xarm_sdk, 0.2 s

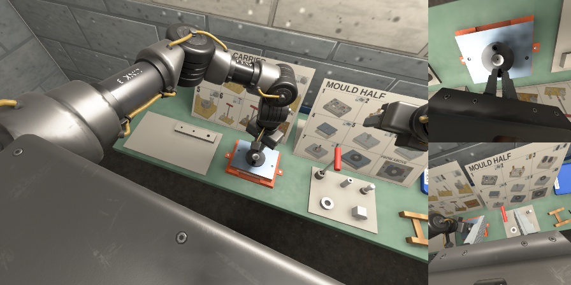R 510 -200 364, 57 3 -82, 6 -100 0, 60. L 522 40 86, 0 0 -100, 32 95 0, 12. Base. Head 25 58. Camera 112 29 729, 48 22 -85, 42 -91 0
right.set_servo_cartesian([510.1, -200.3, 363.9, -179.9, -35.0, 3.1])
right.set_gripper_position(462)
left.set_servo_cartesian([521.6, 40.2, 86.2, -179.9, 0.0, 161.2])
left.set_gripper_position(89)
base.move(0.0, 0.0, 0.0)
head.move(24.8, 58.3)

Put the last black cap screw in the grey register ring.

right.set_servo_cartesian([510.3, -200.2, 363.9, -179.9, -34.9, 3.1])
left.set_servo_cartesian([521.7, 40.1, 75.0, -180.2, 0.3, 159.7])
left.set_gripper_position(3)
base.move(0.1, 0.0, 0.0)
head.move(24.6, 58.3)
